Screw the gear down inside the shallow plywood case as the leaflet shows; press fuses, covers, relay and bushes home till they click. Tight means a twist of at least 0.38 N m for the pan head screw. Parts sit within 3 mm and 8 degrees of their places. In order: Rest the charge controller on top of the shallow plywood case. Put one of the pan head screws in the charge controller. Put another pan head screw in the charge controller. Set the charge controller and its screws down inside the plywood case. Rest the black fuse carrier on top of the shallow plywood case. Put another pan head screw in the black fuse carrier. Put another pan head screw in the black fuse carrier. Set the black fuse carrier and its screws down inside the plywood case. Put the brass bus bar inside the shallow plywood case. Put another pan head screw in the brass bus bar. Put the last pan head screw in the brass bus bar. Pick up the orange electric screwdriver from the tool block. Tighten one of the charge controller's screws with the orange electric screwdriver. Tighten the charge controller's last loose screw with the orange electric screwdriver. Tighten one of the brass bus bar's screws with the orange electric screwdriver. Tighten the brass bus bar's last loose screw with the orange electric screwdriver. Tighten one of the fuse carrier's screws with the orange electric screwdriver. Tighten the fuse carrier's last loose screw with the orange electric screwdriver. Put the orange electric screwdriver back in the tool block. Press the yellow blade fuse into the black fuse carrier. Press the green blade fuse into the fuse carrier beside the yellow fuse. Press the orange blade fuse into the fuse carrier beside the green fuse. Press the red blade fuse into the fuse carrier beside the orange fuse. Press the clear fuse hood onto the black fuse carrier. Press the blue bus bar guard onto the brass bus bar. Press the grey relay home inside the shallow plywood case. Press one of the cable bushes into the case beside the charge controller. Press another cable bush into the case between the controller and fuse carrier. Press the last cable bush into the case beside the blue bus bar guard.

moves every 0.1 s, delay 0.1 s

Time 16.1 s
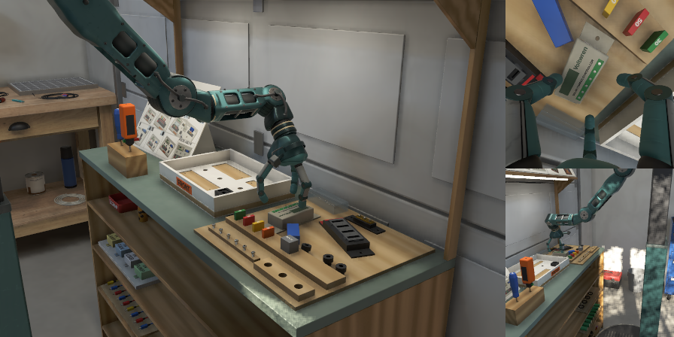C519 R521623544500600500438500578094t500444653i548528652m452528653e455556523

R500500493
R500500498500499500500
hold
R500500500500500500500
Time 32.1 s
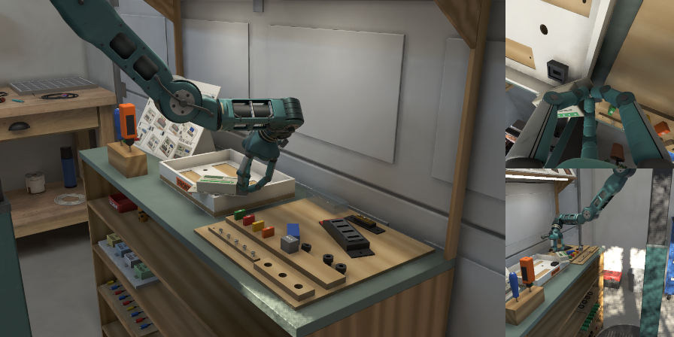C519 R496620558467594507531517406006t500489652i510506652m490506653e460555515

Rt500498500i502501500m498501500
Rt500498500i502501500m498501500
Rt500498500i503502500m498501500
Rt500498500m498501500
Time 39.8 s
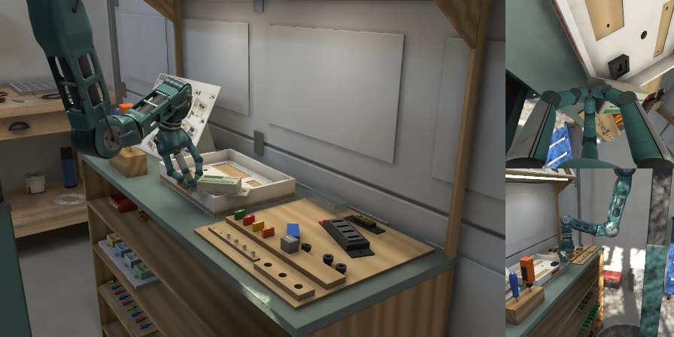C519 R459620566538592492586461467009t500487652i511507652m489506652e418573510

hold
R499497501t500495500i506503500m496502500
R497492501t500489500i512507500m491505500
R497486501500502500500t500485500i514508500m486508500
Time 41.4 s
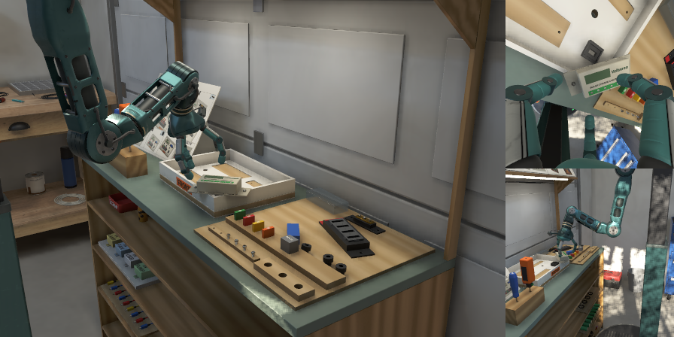C519 R467608563528596497549483414094t500444653i548528652m452528652e417574504

R509501496506518506500
R509501496505518507500
R510502496503518508500
R510502497502518508500
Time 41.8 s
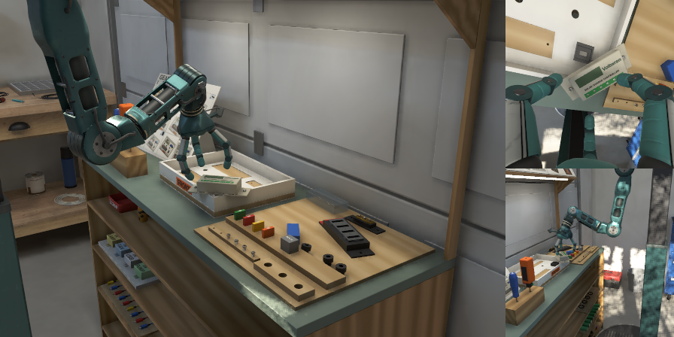C519 R470608561517599499525495403094t500444653i548528652m452528652e419574504

R510502497501518507500
R509502497501517507500
R509502497501516506500
R508502497501514505500
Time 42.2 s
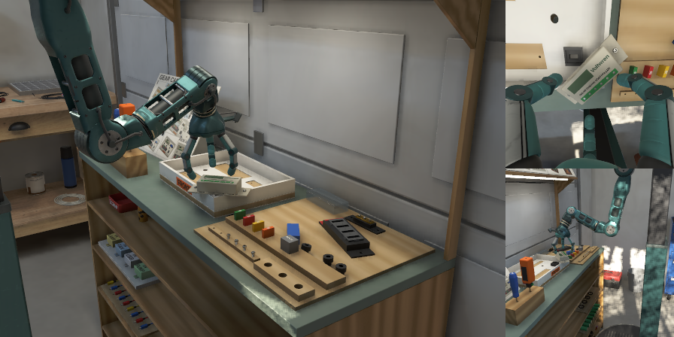C519 R474609560505600498499498400094t500444653i548528652m452528652e422573505

R506502498501512503500
R504502498501510502500
R504501498501508501500
R503501499501505500500
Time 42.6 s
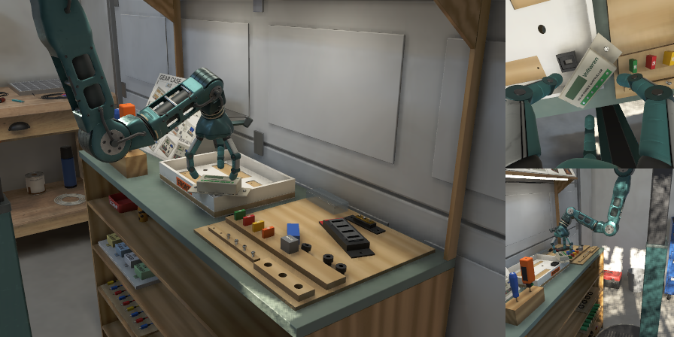C519 R476610559500600499482499402094t500444653i548528652m452528652e423573505

hold
hold
hold
R500509499
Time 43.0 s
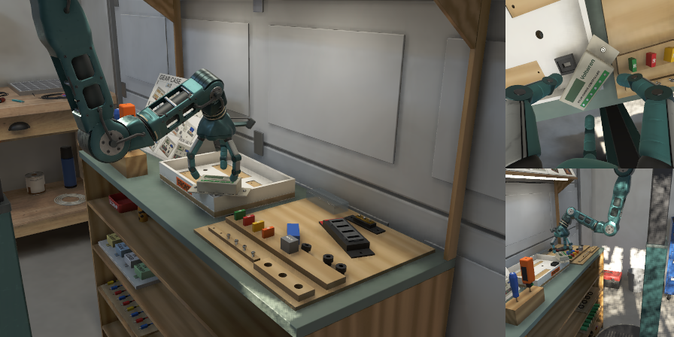C519 R477610559500600500479500402094t500444653i548528652m452528652e422573505

R500517499500501500500t500503500i497498500m502499500
R500518499t500508500i493496500m507496500
R500514500t500512500i489494500m510494500
R500508500t500501500i498499500m501499500
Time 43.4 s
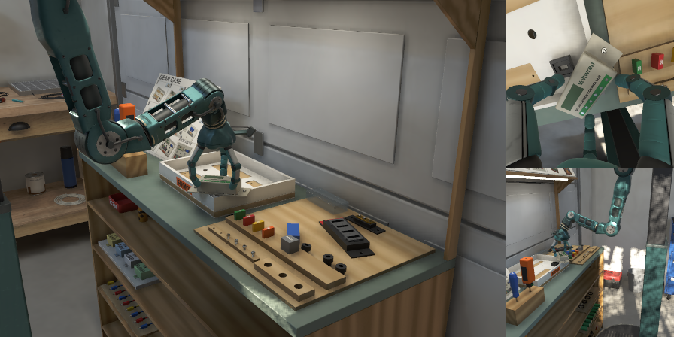C519 R477617559500600500478500403081t500452653i542524652m457525652e421574504

Rt500505499i492496499m507496499
Rt500511498i486492497m514492497
Rt500519496i477487494m523487494
Rt500518496i482489495m518489495
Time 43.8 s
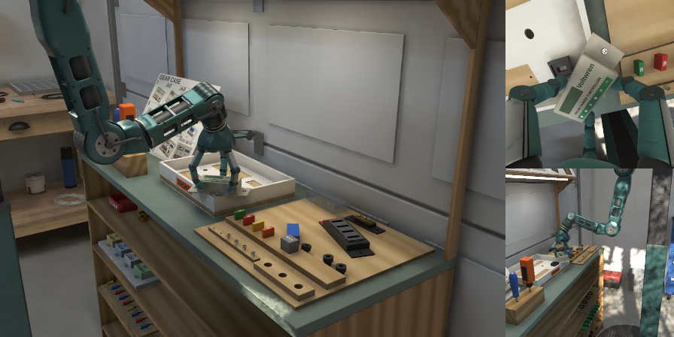C519 R477618559500600500478500403068t500452652i534520651m466520651e421574504

Rt500523495i484490495m516491496
Rt500523496i489492497m511493498
Ri490492497m509493498
Ri490491497m509492497
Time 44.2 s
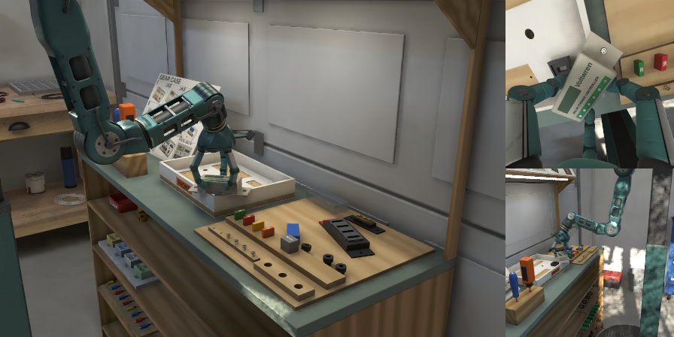C519 R477618559500600500478500402063t500451653i531518651m469518651e421574504

Rt500522496i491491497m508492497
R500499500i492491497m508491497
R500490501500498500500i493490497m507491497
R500481503500494499500i493490497m506490497
R500481507501486497500i494489497m506490497
R500485510503478496500i494488497m505489497
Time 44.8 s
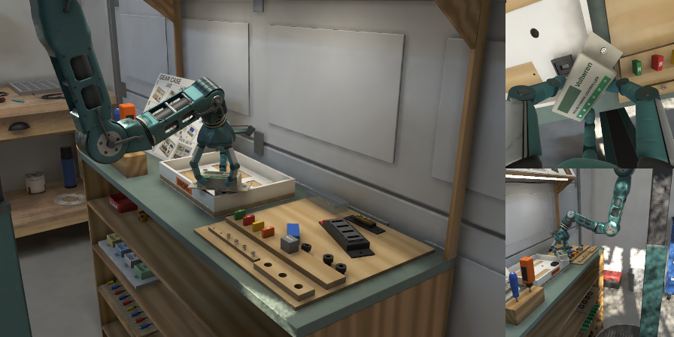C519 R477613560501600500484501401064t500451653i531518651m469518651e422573505

R500488511504472494500i494488497m505489497
R500490512505470492500i495488497m505489497
R499492512505471491500i495488497m504488498
R499493512505471489500i495487497m504488498
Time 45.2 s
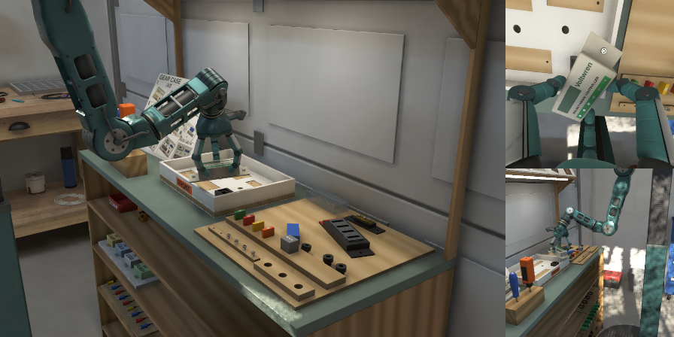C519 R477608565510599509526506404064t500451653i531518651m469518651e425572506

R499493512505471487500i496487497m504488498
R500494511504472487500i496487497m503488497
R500494511504473486500i496487498m503487498
R500494511503473484500i497487498m503487498
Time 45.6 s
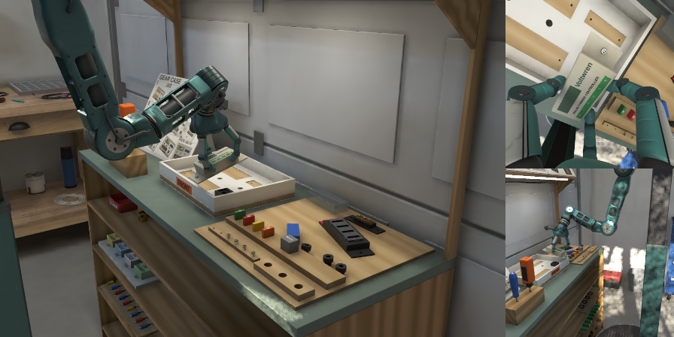C519 R477606570522595522564502424064t500451653i531518651m469518651e425572507

R499495511502474483500i496486497m503487497
R499495512501474483500i496486497m503487498
R499495512501474482500i496486497m503487498
R500495512500475481500t500523495i496486497m503486498
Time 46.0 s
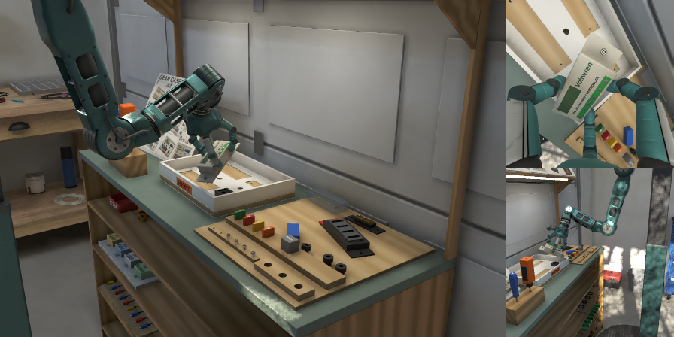C519 R477603576534587536587484454064t500451653i531518651m469518651e424572508

R500495511498476480500i496486497m503486497
R500495512498476479500i496486497m503486497
R499495512497476479500i496486497m503486497
R499495512495477479500i496486497m503486498
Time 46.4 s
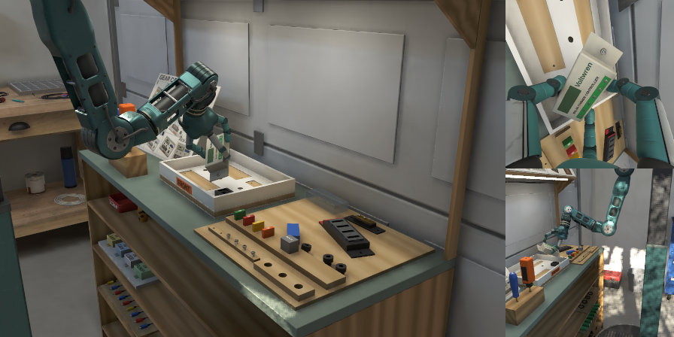C519 R478601581544575549589456488064t500451652i531518651m469518651e423573509

R500495513493478479500i495486497m503486498
R500495513492478479500i495486497m503486498
R500495513491478479500i495486497m503486498
R500495513490479479500i495486497m503486498
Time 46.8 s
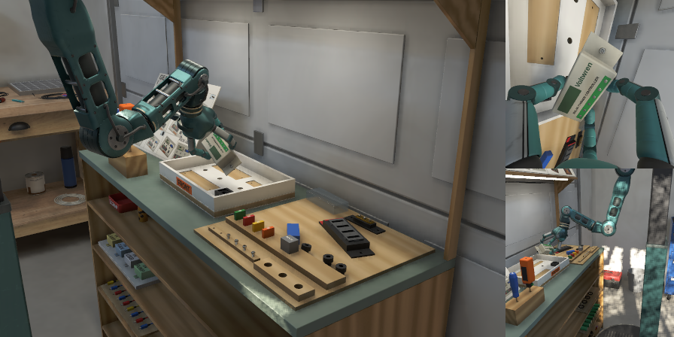C519 R478599587548566557569431522064t500451652i531518651m469518651e422572511

R500495513488479480500i495486497m503486498
R500495514487479481500i496486497m503486498
R500494514486479481500i496486497m503486498
R500494514485479482500i496486497m503486497
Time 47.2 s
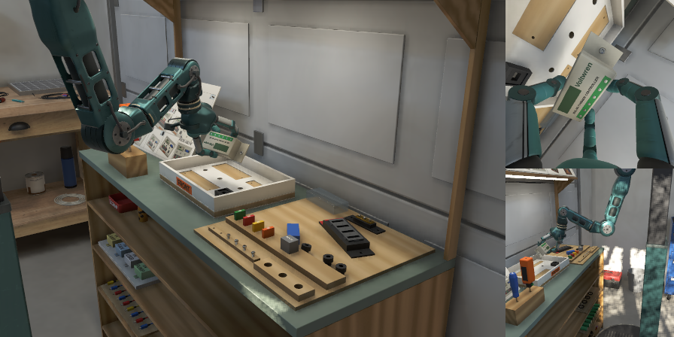C519 R478597593548562561535422552064t500451652i531518651m469518651e422571516

R500494514483479483500i496486497m503487497
R501495514482479484500i496486497m503487498
R501495514482479486500i496486497m503487498
R500494513482479487500i496486497m503486498
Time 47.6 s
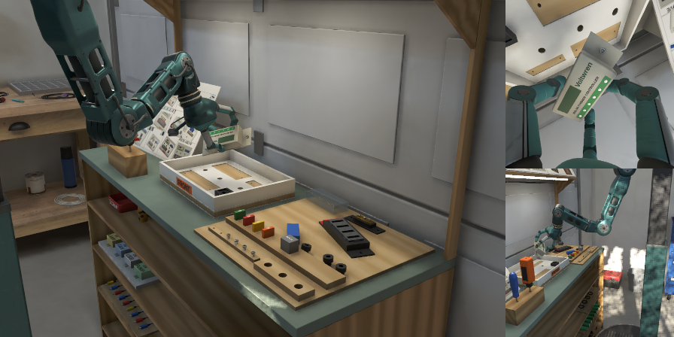C519 R478595599545566560495435576064t500451652i531518651m469518651e423568524

R500494513481478488500i495486497m503486498
R501494514480478489500i495486497m503486498
R501494514480478490500i496486497m503486498
R500495513481477492500i496486497m503486498
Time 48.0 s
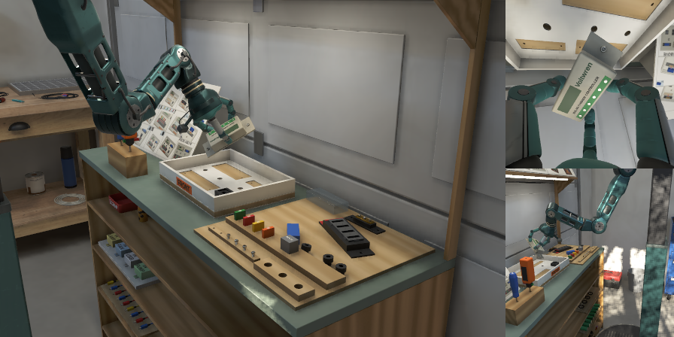C519 R478593605538576553459462583064t500451652i531518651m469518651e425564533

R501495513481476493500i496486497m503487498
R501495513481475494500i496486497m503487498
R500494513481475495500t500522495i496487497m503487498
R500495513482475496500i496487497m502487498
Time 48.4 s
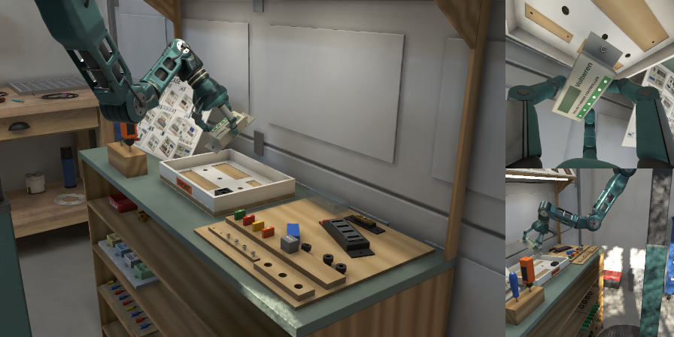C519 R478591610528586542428490569064t500451652i531518651m469518651e427559541

R501495513482474498500i496487497m502487498
R501495513483474499500i496487498m502487498
R501495513484473500500i496487498m502488498
R501495512485472500500i496487498m502488498
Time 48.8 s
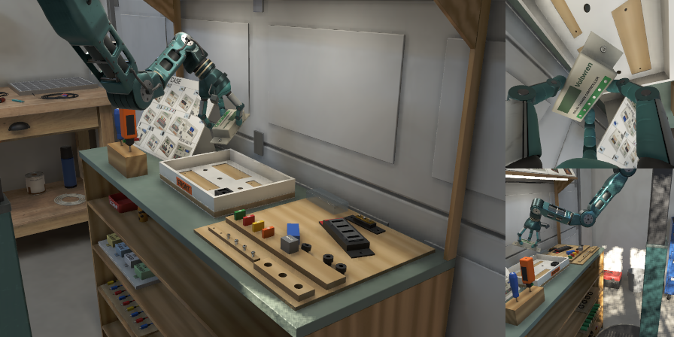C519 R478589616517595526407507536064t500451652i531518651m469518651e430553549

R501495512486472501500i496487497m502488498
R501495513487472502500i496487497m502488498
R501495513489471503500i496487497m502488498
R501495513490471503500i496487497m502488498
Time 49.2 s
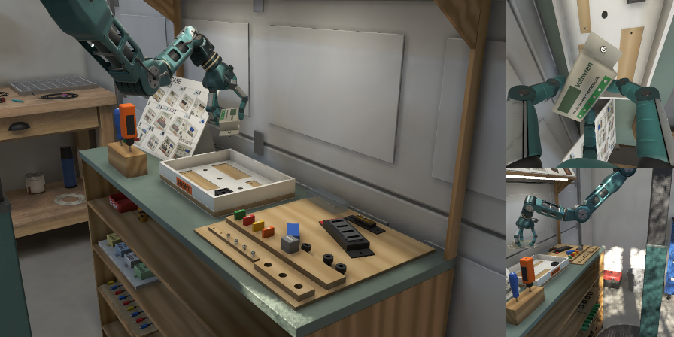C519 R479588621507599510401507493064t500451652i531518651m469518651e433545555

R501495512493473502500i496487497m502487498
R501495511495476502500i496487498m502487498
R500497508497481502500i496487498m502487498
R500497506498486501500i496487498m502487498
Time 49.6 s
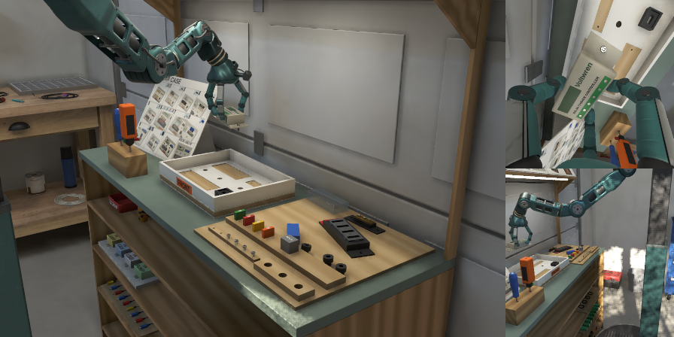C519 R479586626501600501411501455064t500451652i531518651m469518651e437540558

R500498503500493500500i496487497m502488498
Ri496487497m502488498
Ri496487497m502488498
R500500499500500500500i496487497m502488498
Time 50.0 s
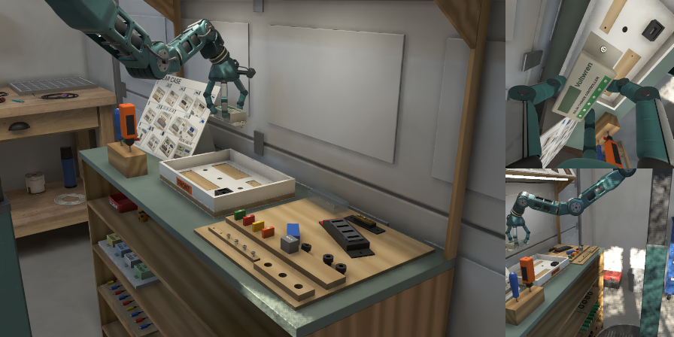C519 R479586627500600500415500447064t500451652i531518651m469518651e437539558

Ri496487497m502488498
Ri496487498m502488498
R500502500i496487498m502488498
R500507500i496487498m502488498e500508500
R499514500i496487497m502488498e500516500
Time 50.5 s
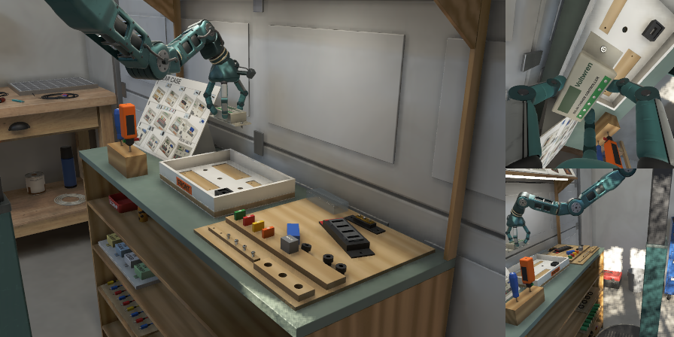C519 R479587627500600500415500447064t500451652i531518651m469518651e437540558

R499520500i496487497m502488498e500521500
R500524500i496487497m502488498e500522499
R500526500i496487497m502488498e500522499
R500523500i496487497m502488498e500521500
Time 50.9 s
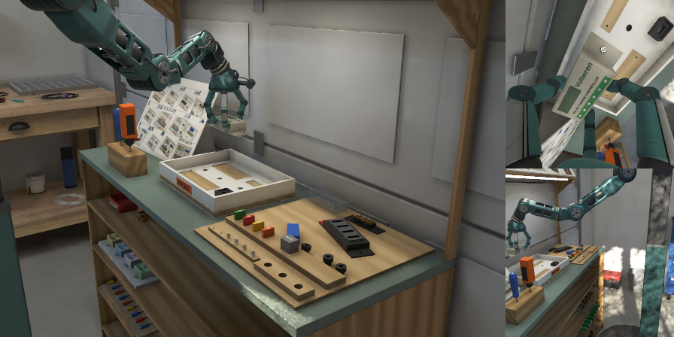C519 R479597627500600500415500447064t500451652i531518651m469518651e437550558

R500519500i496487498m502488498e500521500
R500518500i496487498m502488498e500521500
R500519500i496487498m502488498e500521500
R500519500i496487497m502488498e500521500
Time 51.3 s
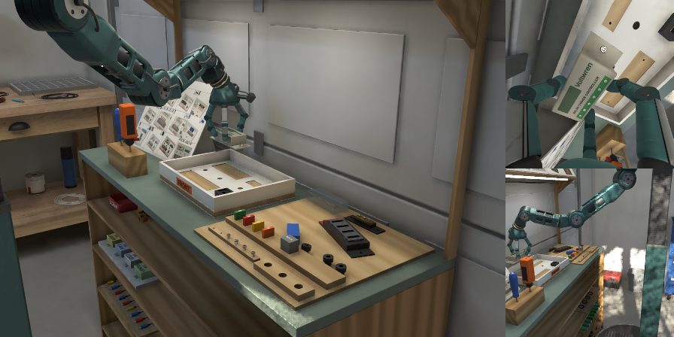C519 R479606627500600500415500447064t500451652i531518651m469518651e437559558

R500520500i496487497m502488498e500521500
R500520499i496487497m502488498e500521500
R500519499i496487497m502488498e500521500
R500520500i496487497m502488498e500521500
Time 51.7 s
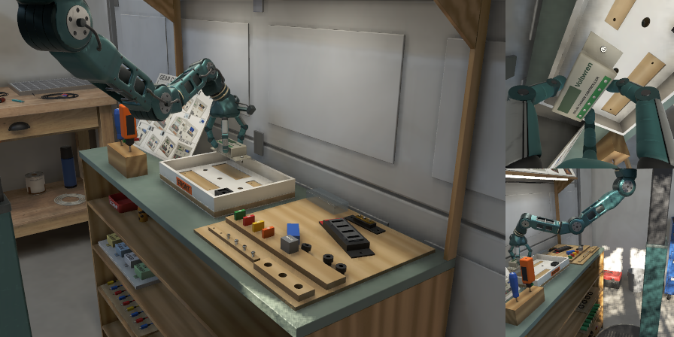C519 R479615627500600500415500447064t500451652i531518651m469518651e437568558

R500519500i496487498m502488498e500521500
R500514500i496487498m502488498e500520501
R500506500i496487498m502488498
Ri496487497m502488498
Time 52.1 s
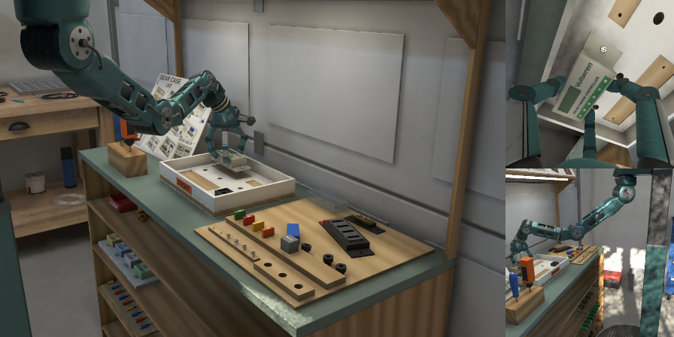C519 R479622627500600500415500447064t500451652i531518651m469518651e437576558

Ri496487497m502488498
Ri496487497m502488498
Ri496487497m502488498
Ri496487497m502488498
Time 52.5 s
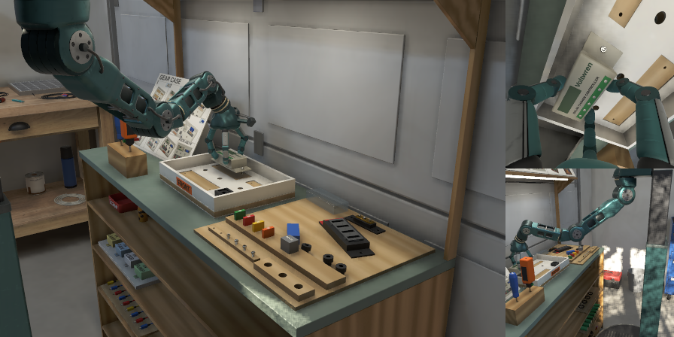C519 R479622627500600500415500447064t500451652i531518651m469518651e437575558

R500504499i496487497m502488498
R500510499500499500500i496487498m502488498
R500512499i496487498m502488498
R501510500i496487498m502488498
